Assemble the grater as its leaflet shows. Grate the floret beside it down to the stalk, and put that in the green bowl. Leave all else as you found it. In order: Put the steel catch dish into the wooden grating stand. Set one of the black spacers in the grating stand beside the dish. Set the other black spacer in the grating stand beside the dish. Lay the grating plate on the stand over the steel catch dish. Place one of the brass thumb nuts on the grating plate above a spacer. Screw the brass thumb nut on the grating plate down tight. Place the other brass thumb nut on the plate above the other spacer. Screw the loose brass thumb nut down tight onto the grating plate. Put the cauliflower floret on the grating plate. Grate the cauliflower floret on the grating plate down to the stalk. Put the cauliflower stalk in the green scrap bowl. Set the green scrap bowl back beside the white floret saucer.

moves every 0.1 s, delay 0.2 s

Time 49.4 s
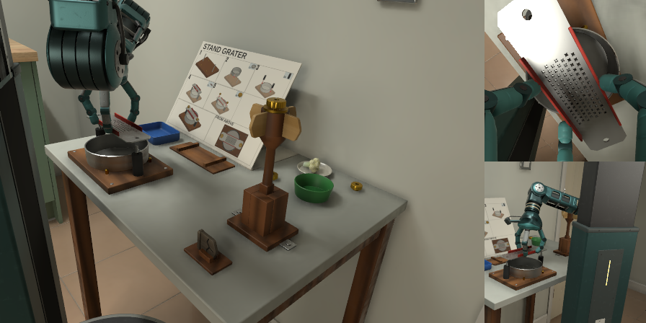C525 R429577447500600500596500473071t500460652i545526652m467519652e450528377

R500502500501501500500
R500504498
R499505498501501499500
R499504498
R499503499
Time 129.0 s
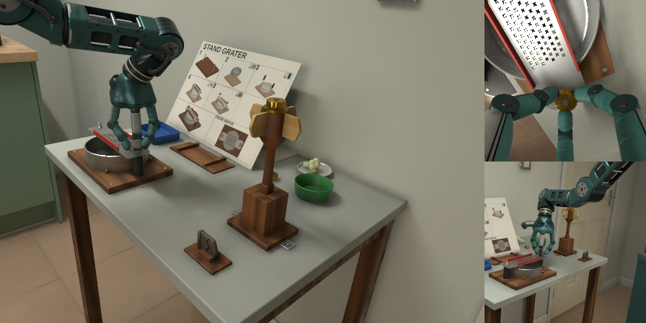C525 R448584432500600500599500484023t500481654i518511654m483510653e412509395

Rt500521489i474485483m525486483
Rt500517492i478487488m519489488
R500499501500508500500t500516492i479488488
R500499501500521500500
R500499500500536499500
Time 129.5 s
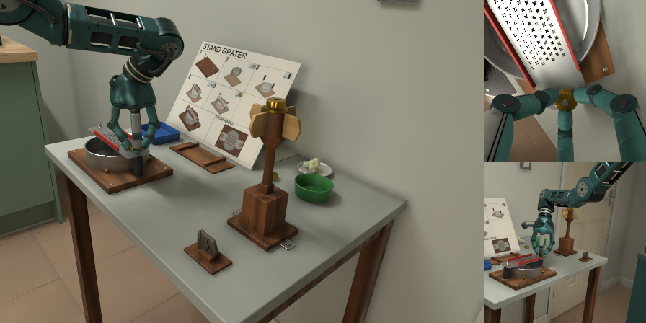C525 R448584432500600500599500483020t500482652i517510652m485509652e411510395

R501500500500549499500t500519490i477486485m522488486
R501500501500557499500t500521488i474485483m523487484
R500500500500560500500t500524486i473484481m527485481
R500500499501561500500t500523487
R501499500501561499500i472483481m525485482
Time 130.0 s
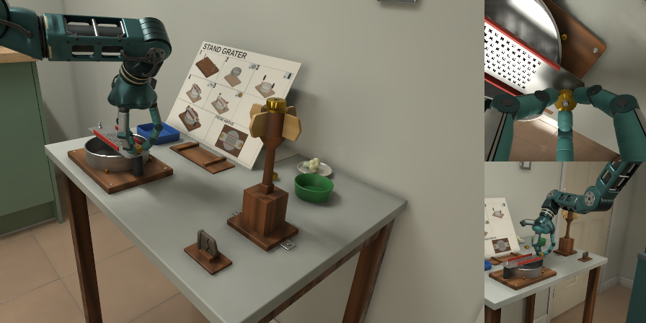C525 R448585432500600499561499420020t500482652i517510652m485508651e400520385

R502500500500561499500i472483481m524486483
R501500499499560500500
R501500499500553499500t500522488i471482480m525485483
R503500498500540498500i471482481
R502501497500525499500i470482480
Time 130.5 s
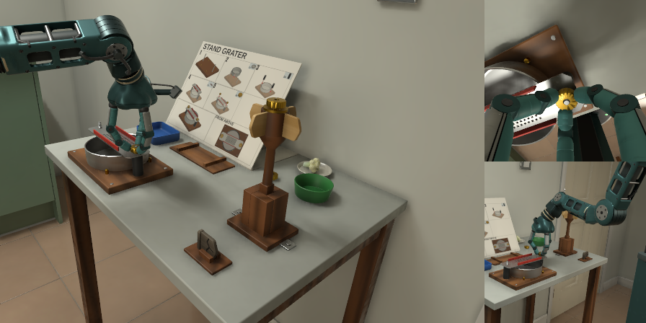C525 R447584433499600500463500407020t500483652i519511653m487508651e386526380

R500502497499511500500t500518490i470481478m526485482
R499506498t500513492i476486483m525486483
Rt500514491i475486482m526485482
hold
Rt500512493i478487485m523487484
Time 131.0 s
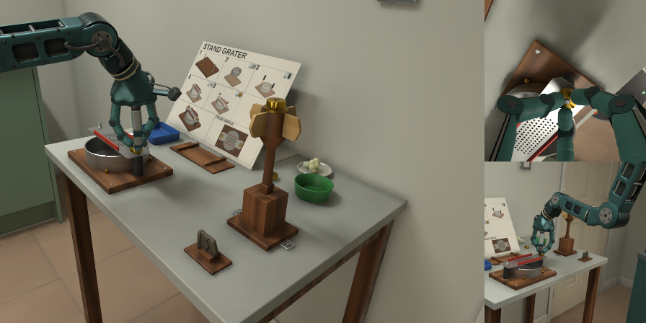C525 R448583433501600501437502422013t500489649i514508651m486508651e384526380

Rt500500498i490494493m511494493
Rt500487503i504503500m495503500
Rt500482504i510506502m490506502
Rt500482505i512507503m488507503
Rt500492502i511507503m488507503
Rt500498500i504502501m496503501
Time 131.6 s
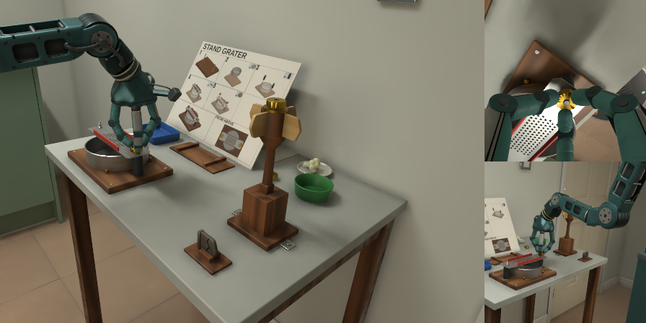C525 R448583433501600501437501423023t500479651i517510650m483510650e384527380

Ri500500499m500500499
Ri498499499m502499499
Rt500501500
hold
hold
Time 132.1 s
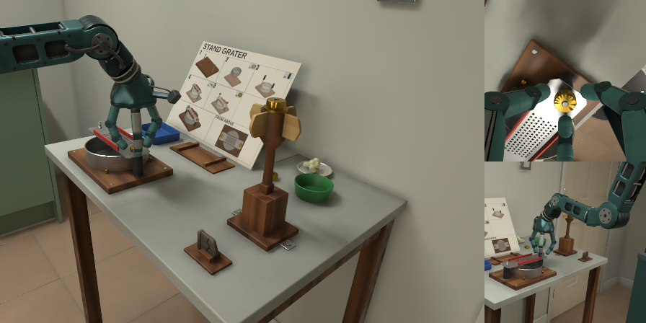C525 R448584432500600500437500423041t500472653i525514652m475514652e384527380

R500497500
R500493500
R503489501500501500500
R509487503t500497500i502501500m498501500
R518486504500502500500
R526488503500502500500
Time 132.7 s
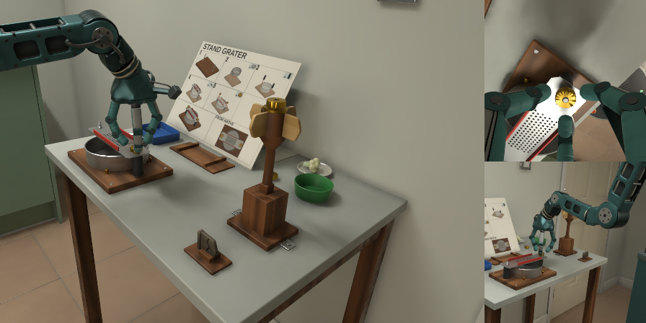C525 R449580433500600500436500423041t500471653i525514652m475515652e385526380

R532496499500503500500
R535507495500504500500
R533518489500504500500
R529525484500503500500
R521528483500503500500
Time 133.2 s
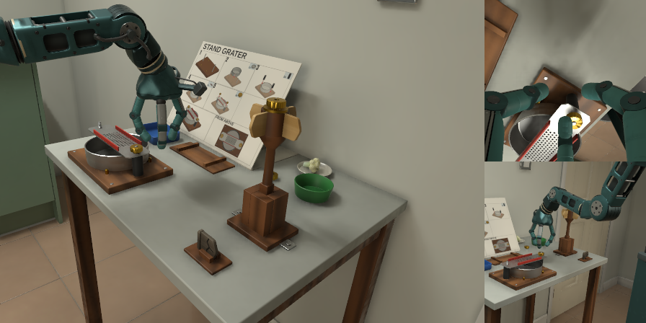C525 R463580432500600500432500426045t500469653i526515652m473515652e394522384

R514526485
R507521489500501499500
R503514493
R501507496
hold
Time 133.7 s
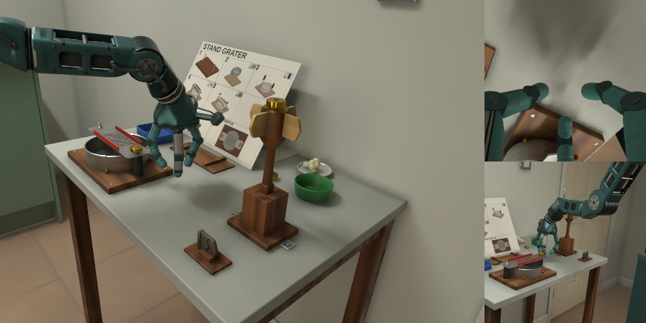C525 R472592425500600500430500429045t500469653i527515652m473515652e402519384

hold
hold
B503500500
B513500500
B526500500
R502502501 B540500500
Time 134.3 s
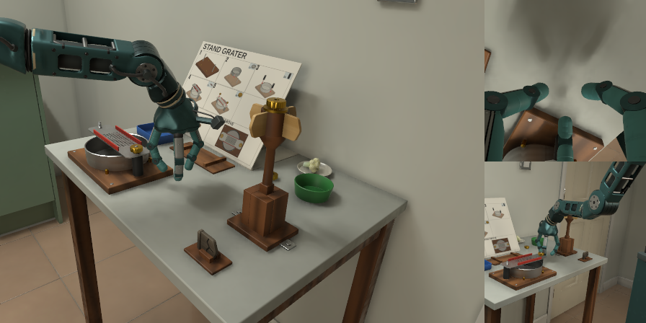C525 R472593425500600500430500429045t500469653i527515652m473515652e402519384

B552500500
B561500501
B565500501
B566500501
B564500500
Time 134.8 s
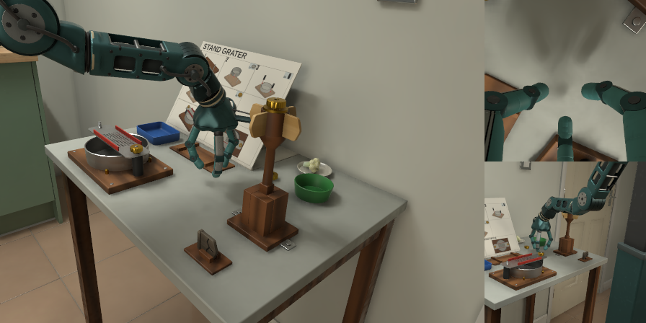C525 R495593433500600500430500429045t500469653i527515652m473515652e422519391

B558500500
B550500500
B539500500
B525500500
B511500500
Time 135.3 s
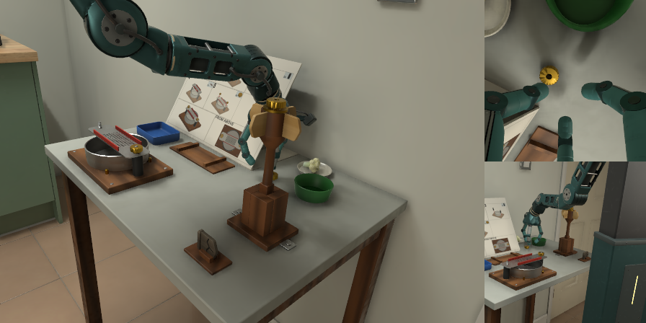C525 R525594443500600500430500429045t500469653i527515652m473515652e455519402

hold
hold
hold
hold
hold
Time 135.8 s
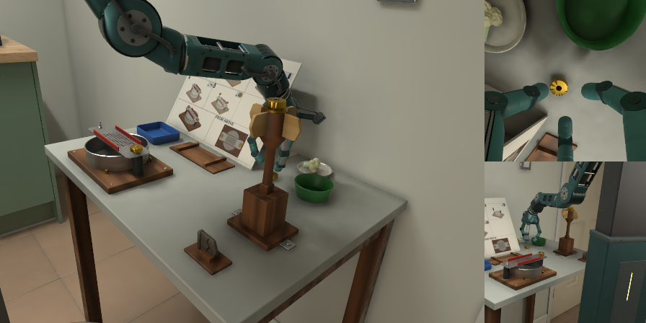C525 R527593444500600500430500429045t500469653i527515652m473515652e458519403

hold
hold
hold
hold
hold
